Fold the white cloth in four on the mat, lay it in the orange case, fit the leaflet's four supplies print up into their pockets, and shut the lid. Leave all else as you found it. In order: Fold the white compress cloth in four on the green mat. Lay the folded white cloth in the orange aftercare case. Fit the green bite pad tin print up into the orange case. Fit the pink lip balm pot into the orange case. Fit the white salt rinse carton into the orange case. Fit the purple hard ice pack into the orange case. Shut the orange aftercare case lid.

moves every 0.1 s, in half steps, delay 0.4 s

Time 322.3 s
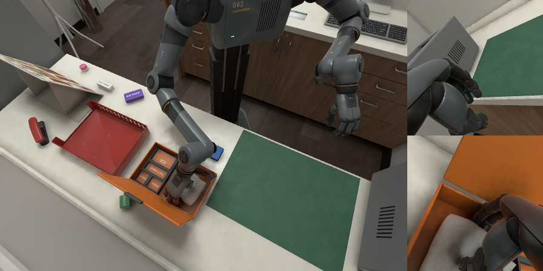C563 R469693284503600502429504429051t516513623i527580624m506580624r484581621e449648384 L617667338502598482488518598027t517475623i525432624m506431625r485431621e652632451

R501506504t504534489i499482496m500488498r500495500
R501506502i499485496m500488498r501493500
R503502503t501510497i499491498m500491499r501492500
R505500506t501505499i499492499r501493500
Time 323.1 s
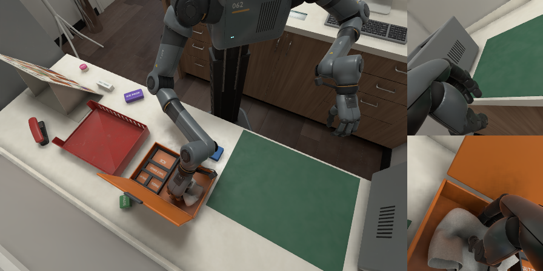C563 R470694285503600503430504429002t518546617i525562622m506566623r486567621e450649385 L617667338502598482488518598027t517475623i525432624m506431625r485431621e652632451

R503502505t501508498i499491498m500494499
R505502506t502515493i499487495m500492497r500498500
R507504506t502519491i499484494m500491497
R505504506t503521489i499482493m500489496r500498500
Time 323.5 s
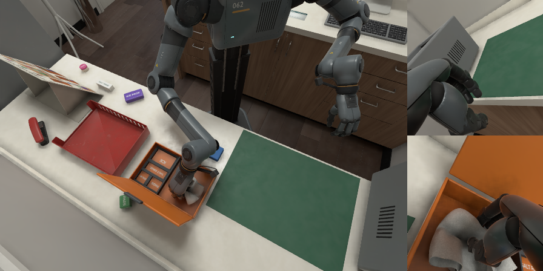C563 R471693286503600503430504429001t518544619i525561623m506563623r486561621e450649386 L617667338502598482488518598027t517475623i525432624m506431625r485431621e652632451

R505504506r500498500
R506504508t503521489i498481492
R506504508m500489496r500498500
Rt503522489i498480492m500488496
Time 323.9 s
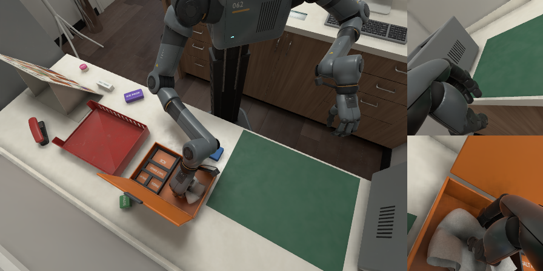C563 R472693287503600502430504429000t518545619i525561624m506562624r486558621e450649386 L617667338502598482488518598027t517475623i525432624m506431625r485431621e652632451

hold
hold
Rt503522488i498479492m500487495r500499500
Rr500498500
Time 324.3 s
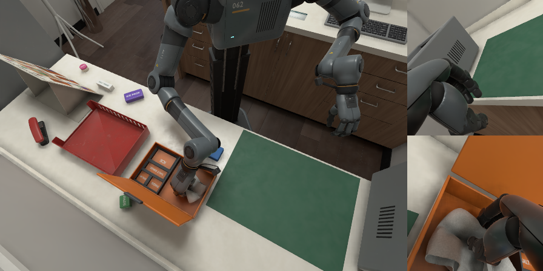C563 R473693288503600502430504429000t519545619i525561624m506562624r487557621e450650387 L617667338502598482488518598027t517475623i525432624m506431625r485431621e652632451

Rt503523488i498479491
hold
R501504502i498478491m500487495
R503490505
R503474509t503524487e492494500
R503458509m500487494r500499500e488492499
R505450512m500487494
R505442518498496501500
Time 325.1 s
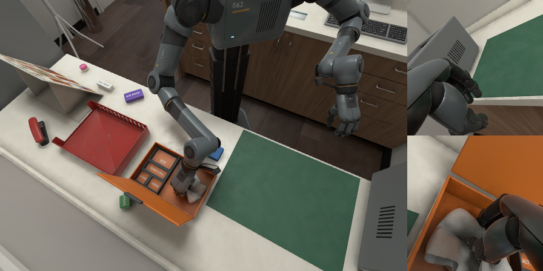C563 R473693288503600502430504429000t519545620i525561625m506562625r487555621e450650387 L617667338502598482488518598027t517475623i525432624m506431625r485431621e652632451

R508440523497492503500r500499499
R512438529497490503500
R513436533497488503500
R515436536499486502500
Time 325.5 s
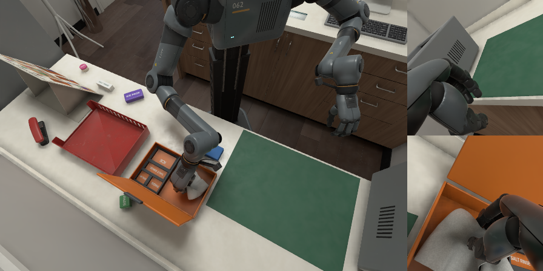C563 R474685290503600503430504429000t519545620i525561625m506561625r487555622e448649387 L617667338502598482488518598027t517475623i525432624m506431625r485431621e652632451

R516438536499486502500e481488507
R515446536499486502500
R512456531500488500500m500487494
R507472519502492501500
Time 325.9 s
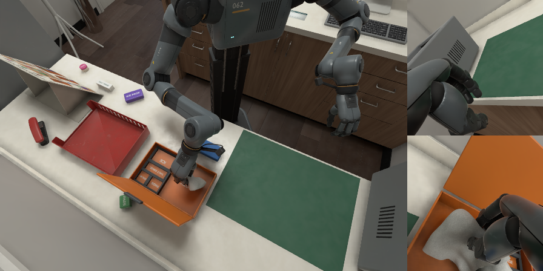C563 R476672296501600500435500424000t519545620i525561625m506561625r487554621e445648389 L617667338502598482488518598027t517475623i525432624m506431625r485431621e652632451

hold
hold
hold
R502500501
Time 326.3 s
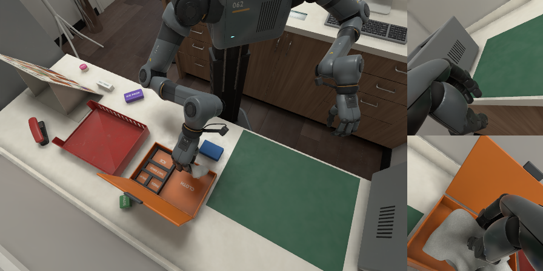C563 R480660303500600499443499418000t519545620i525561625m506561625r487554621e442646391 L617667338502598482488518598027t517475623i525432624m506431625r485431621e652632451

hold
hold
hold
hold
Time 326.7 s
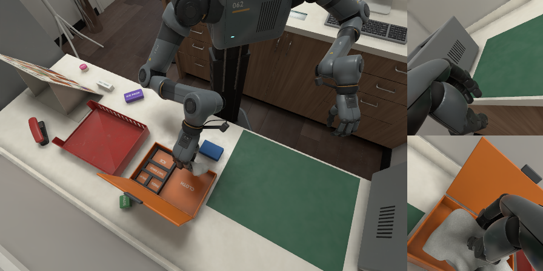C563 R480659304499600500444499417000t519545620i525561625m506561625r487554621e441646391 L617667338502598482488518598027t517475623i525432624m506431625r485431621e652632451

hold
R511500520499496498500
R524502540499492498500
R532508555500488500500
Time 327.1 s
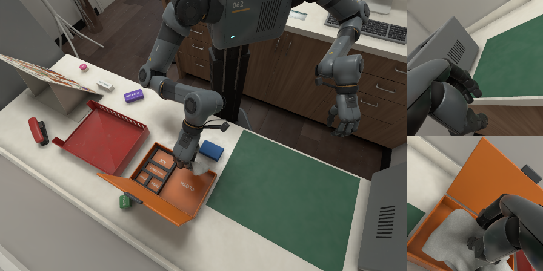C563 R480659304499600500444500417000t519545620i525561625m506561625r487554621e442646391 L617667338502598482488518598027t517475623i525432624m506431625r485431621e652632451

R533514558500488500500
R528532546500488500500
R519546528502488501500
R505546506502490501500e485496523
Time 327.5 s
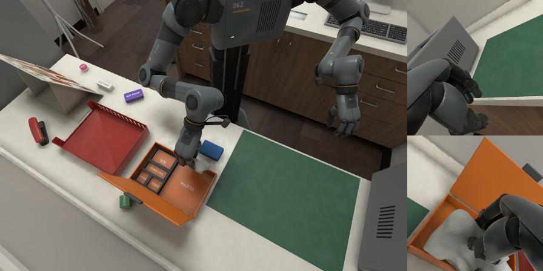C563 R483659308500600499447500416000t519545620i525561625m506561625r487554621e441647393 L617667337502598482488518598027t517475623i525432624m506431625r485431621e652632451

R492538485500492500500
R484522470i498477490
R478508460
R477504458
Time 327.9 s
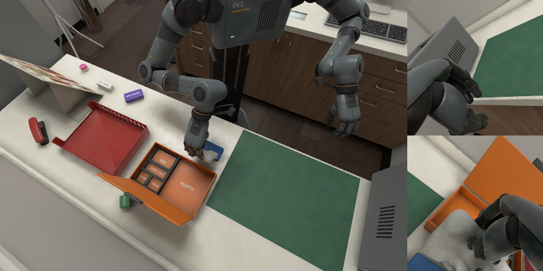C563 R489667318500600500455500410000t519545620i525561625m506561625r487554621e439648402 L617667338502598482488518598027t517475623i525432624m506431625r485431621e652632451

R477508458
R478516460
R480520461
R481524465
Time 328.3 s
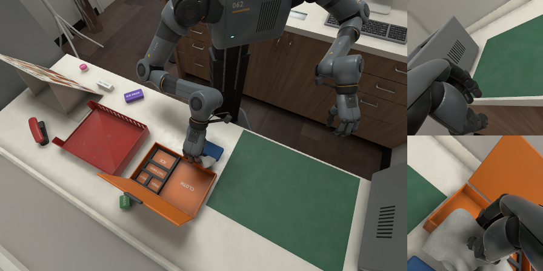C563 R486671313500600500458500409000t519545620i525561625m506561625r487554621e438647401 L617667338502598482488518598027t517475623i525432624m506431625r485431621e652632451

R480526467
R483528466498500501500
R483530466496498501500
R482532470
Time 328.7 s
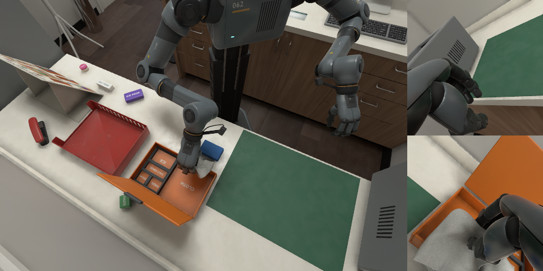C563 R481674304500600500458500409000t519545620i525561625m506561625r487554621e438646398 L617667338502598482488518598027t517475623i525432624m506431625r485431621e652632451

R484530470498500501500
R486528471
R486526471496500501500e501496488
R485524473
